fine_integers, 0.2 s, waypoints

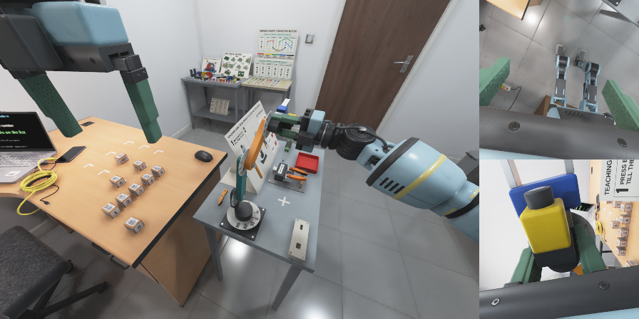R 676 -37 357, 38 93 0, 15 -6 -99, 36. L 379 207 480, 0 0 -100, 0 -100 0, 110. Base. Camera 205 12 586, 78 10 -62, 13 -99 0
67597,-3704,35657,-15764,1769,-4284,3587,37924,20715,47972,31383,-6,20,11000,0,0,0

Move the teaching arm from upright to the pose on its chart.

68823,-5024,34262,-15476,3427,-3435,0,37970,20650,47953,31389,-6,10,11000,5,-8,-2
